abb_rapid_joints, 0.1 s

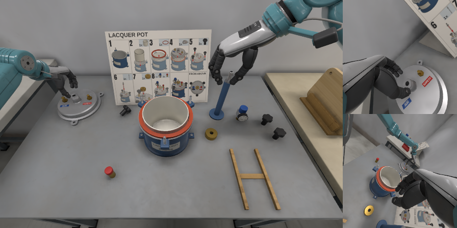R joints 85 40 -49 99 98 -88 -23, 502 -143 1033, 0 0 -100, 18 98 0, 18, tips 15 30 124, 21 63 125, 4 63 125. L joints 65 44 -38 66 51 -64 8, 668 415 852, 0 0 -100, -100 -1 0, 45, tips 15 -17 124, 21 -77 125, 4 -77 125. Torso joints 234. Base. Head 0 50. Camera 176 0 1284, 64 0 -77, 0 -100 0
T_ROB_R: MoveAbsJ [85.5,40.3,-49.0,98.9,97.9,-88.1,-23.5], vmax, fine, tool0;
T_ROB_R: g_MoveTo 17.6;
T_ROB_R: Set_thumb [14.7,30.3,124.2];
T_ROB_R: Set_index [20.6,62.7,125.4];
T_ROB_R: Set_middle [4.2,63.2,125.2];
T_ROB_L: MoveAbsJ [64.7,44.1,-37.8,65.7,51.4,-63.6,8.0], vmax, fine, tool0;
T_ROB_L: g_MoveTo 45.4;
T_ROB_L: Set_thumb [15.4,-16.8,124.1];
T_ROB_L: Set_index [21.0,-76.9,125.4];
T_ROB_L: Set_middle [4.3,-77.4,125.1];
Set_torso [234.3];
Set_base [0.0,0.0,0.0];
Set_head [-0.1,50.0];

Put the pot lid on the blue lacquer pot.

T_ROB_R: Set_thumb [14.7,30.2,124.2];
T_ROB_R: Set_index [20.7,62.6,125.4];
T_ROB_R: Set_middle [4.2,62.5,124.9];
T_ROB_L: MoveAbsJ [63.9,43.7,-37.9,65.1,51.1,-62.5,7.9], vmax, fine, tool0;
T_ROB_L: g_MoveTo 36.4;
T_ROB_L: Set_thumb [15.4,-21.8,124.1];
T_ROB_L: Set_index [21.0,-71.9,125.4];
T_ROB_L: Set_middle [4.3,-72.4,125.1];
